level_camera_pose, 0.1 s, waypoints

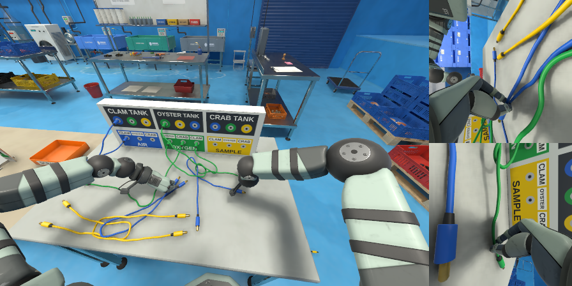R 156 556 400, 46 87 17, -29 -3 96, 0, tips 13 33 106, 13 46 106, 5 38 53, -8 36 47. L -180 541 328, 30 85 44, -85 4 52, 0, tips 13 -28 105, 14 -43 105, 5 -37 54, -8 -35 48. Base. Head 7 41. Camera 1370, 0 66 75, 100 0 0
R539639350546587517471497596000t500500500i500500500m500500500r500500500 L455635332530585544415504552000t500500500i500500500m500500500r500500500 B500500500 E500500

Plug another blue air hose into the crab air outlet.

Rt503527487i506473486 L451630334528584547411504546000t503476490i505523488 B501500500
